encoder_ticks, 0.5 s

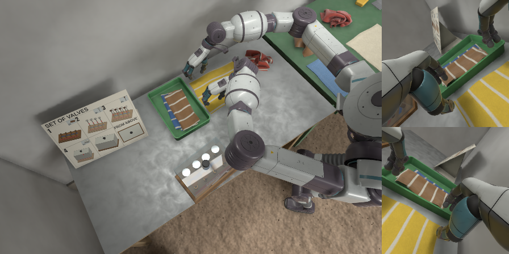R joints 124 54 -85 83 104 -53 -22, 889 -275 116, 8 8 -99, 68 72 11, 56, tips 21 20 153, 30 96 155, 6 96 154. L joints 140 5 -104 95 66 -103 124, 756 -139 115, 13 9 -99, -79 -59 -16, 56, tips 21 -20 153, 30 -96 154, 6 -96 155. Torso joints 291. Base. Camera 611 542 1268, 17 -39 -91, -96 -27 -6
3463,2661,1081,2997,3228,1448,1799,56,21,20,153,30,96,155,6,96,154,3644,2104,865,3130,2794,879,3455,56,21,-20,153,30,-96,154,6,-96,155,291,0,0,2048

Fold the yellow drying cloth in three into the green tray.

3451,2729,1089,3039,3243,1412,1763,55,21,20,153,30,95,155,6,96,154,3626,2052,894,3123,2836,855,3497,56,21,-20,153,30,-96,154,6,-96,155,291,0,0,2048
